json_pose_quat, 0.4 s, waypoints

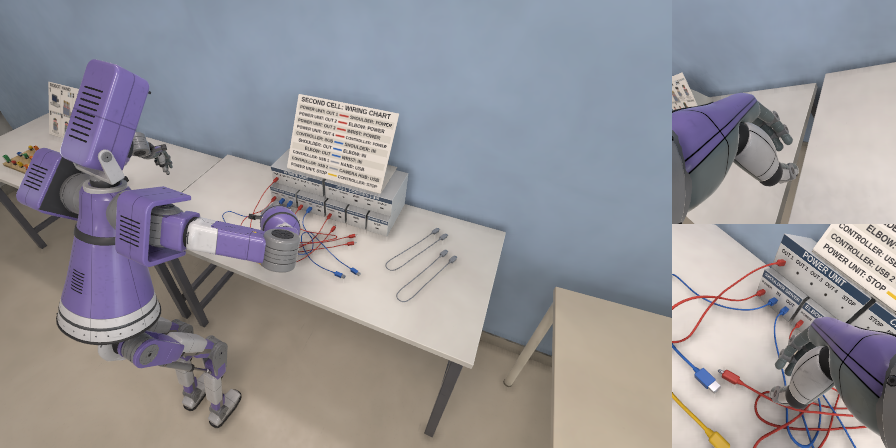R 447 -251 83, -1 11 -99, 97 26 2, 23, tips 15 28 125, 24 66 125, 6 66 125, -10 40 66. L 467 311 193, 8 -6 -99, -78 -63 -2, 25, tips 15 -27 124, 24 -67 125, 7 -67 125, -10 -40 66. Base. Camera -372 -937 1113, 63 35 -69, 45 -89 -3
{"right": {"position": [0.447, -0.251, 0.083], "rotation": [0.036, -0.607, -0.793, -0.040], "gripper": 0.023, "thumb": [0.015, 0.028, 0.125], "index": [0.024, 0.066, 0.125], "middle": [0.006, 0.066, 0.125], "ring": [-0.010, 0.040, 0.066]}, "left": {"position": [0.467, 0.311, 0.193], "rotation": [0.011, 0.901, -0.431, 0.049], "gripper": 0.025, "thumb": [0.015, -0.027, 0.124], "index": [0.024, -0.067, 0.125], "middle": [0.007, -0.067, 0.125], "ring": [-0.010, -0.040, 0.066]}, "base": [0.000, 0.000, 0.000]}

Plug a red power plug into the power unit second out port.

{"right": {"position": [0.447, -0.252, 0.083], "rotation": [0.037, -0.609, -0.791, -0.042], "gripper": 0.024, "index": [0.024, 0.067, 0.125], "middle": [0.007, 0.066, 0.125]}, "left": {"position": [0.467, 0.310, 0.193], "rotation": [0.010, 0.901, -0.431, 0.049], "gripper": 0.026, "thumb": [0.015, -0.026, 0.124], "index": [0.024, -0.068, 0.125], "middle": [0.006, -0.067, 0.125], "ring": [-0.010, -0.040, 0.065]}, "base": [-0.002, 0.011, 0.010]}
